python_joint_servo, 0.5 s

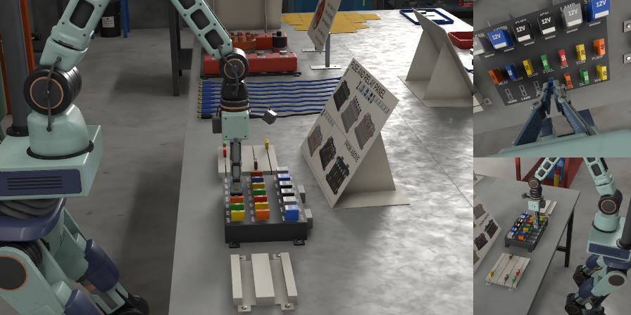R joints 4 25 3 122 -2 33 0, 427 -17 884, -1 0 -100, 0 -100 0, 8. Torso joints 351. Base. Camera 387 -1618 1558, 2 93 -36, 100 -4 -3
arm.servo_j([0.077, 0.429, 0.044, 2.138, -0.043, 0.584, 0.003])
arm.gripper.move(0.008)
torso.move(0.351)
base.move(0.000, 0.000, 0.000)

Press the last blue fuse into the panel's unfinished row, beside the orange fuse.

arm.servo_j([0.075, 0.468, 0.042, 2.137, -0.044, 0.547, 0.004])
arm.gripper.move(0.000)
